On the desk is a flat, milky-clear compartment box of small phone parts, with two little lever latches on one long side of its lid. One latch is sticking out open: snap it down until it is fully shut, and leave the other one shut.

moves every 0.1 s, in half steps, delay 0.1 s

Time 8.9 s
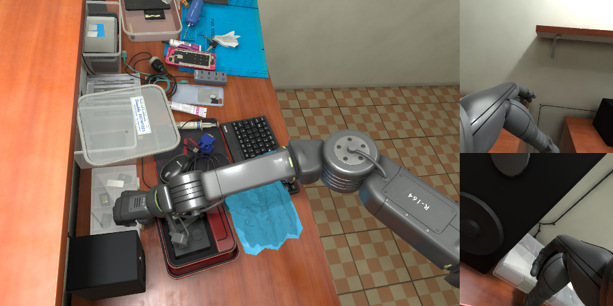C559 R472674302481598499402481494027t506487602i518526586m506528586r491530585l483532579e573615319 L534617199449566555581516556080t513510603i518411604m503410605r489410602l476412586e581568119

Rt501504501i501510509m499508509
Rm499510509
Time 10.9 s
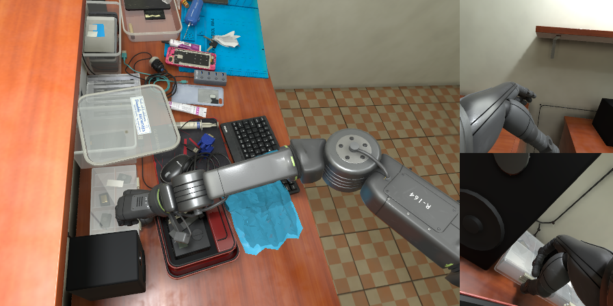C559 R473674303481598500402481494005t513510605i515527585m504528585r491530585l483532579e574615319 L534617199449566555581516556080t513510603i518411604m503410605r489410602l476412586e581568119

Ri502508508m500510509
R498520498t501517498i501528520m497529521r499516513l497516510
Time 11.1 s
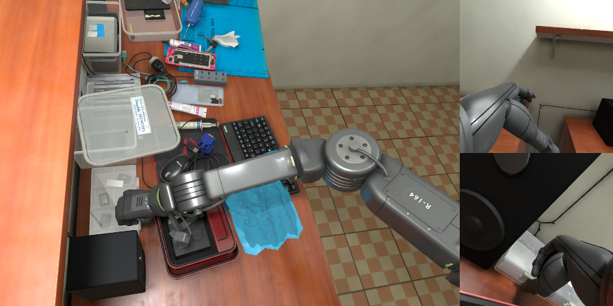C559 R473674303481598499402481494004t513511605i516526585m506529585r491530585l483532579e574615319 L534617199449566555581516556080t513510603i518411604m503411605r489410602l476412586e581568119

R502508498t499507499i502539520m497537521r498528515l496527513
R506494501t498500499i503550518m499545517r498531513l496529511
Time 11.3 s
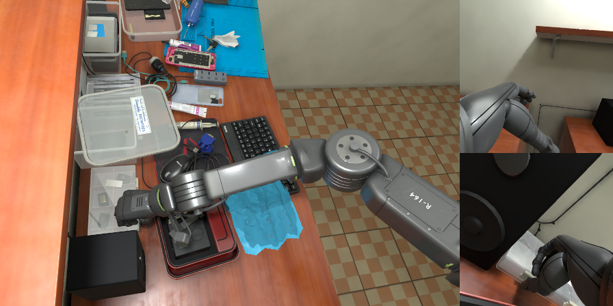C559 R473674303481598499402481494004t514514605i515529588m505533588r491533588l483535582e574614319 L535617199449566555581516556080t513510603i518411604m503411605r489410602l476412586e581568119

R506470503500500500500t498487499i501558508m502547509r499534506l496528504
R508438503500500504500t499481500i498557496m503542500r500525501l498523498
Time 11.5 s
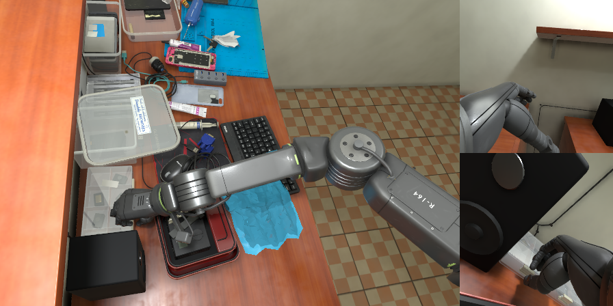C559 R474671302480598499402480494019t513520604i518547600m504556602r490554600l479556592e575613320 L535617199449566555581516556080t513510603i518411604m503411605r489410602l476412586e581568119

R524402503498502516500t500479500i497538489m501520498r500522501l499519495
R552382502499502528500t501480499i499507498m498506499r500515500l500512495
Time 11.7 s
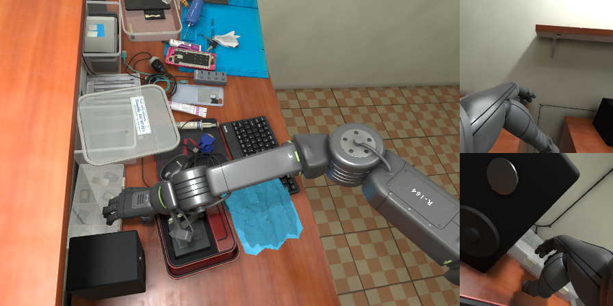C559 R474669303481598499402481494066t512509604i518589603m505586605r490573602l477573592e576612321 L533618199449566555581516556080t513510603i518411604m503410605r489410602l476412586e581568119

R574394503498500536500i501492504m498497501
R582420501498500538500i501487507m499496502r500506500l499506497
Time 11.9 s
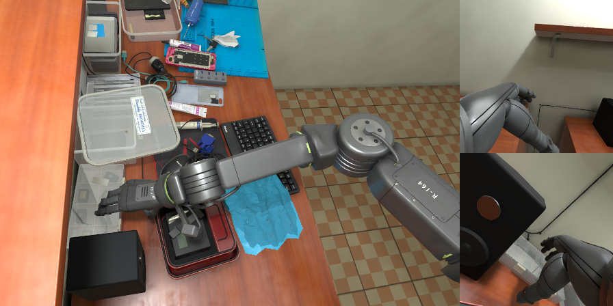C559 R477659303474596499404474495081t512495605i516603597m505594604r489584602l477580590e582609326 L533617200449566555581516556080t513510603i518411604m503410605r489410602l476412586e581568119

R570450500498498532500l499505497
R555472498497498524500
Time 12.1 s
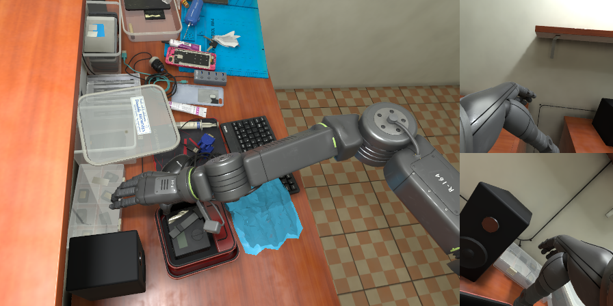C559 R483651304463593499407463495081t513490603i517593602m504591605r489588602l477584588e591606330 L534617200449566555581516556080t513510603i518411604m503410605r489410602l476412586e581568119

R535486496
hold
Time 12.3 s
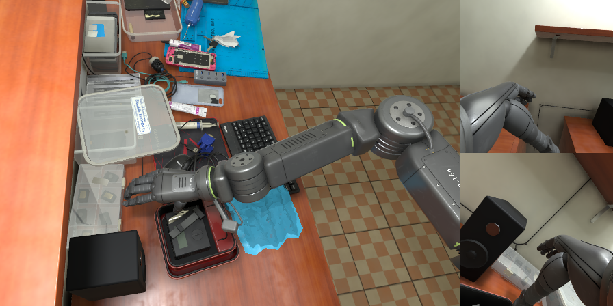C559 R488648304455589498411455495081t513489603i517590604m504590605r489590602l477585587e597604333 L534617200449566555581516556080t513510603i518411604m503411605r489410602l476412586e581568119

hold
hold
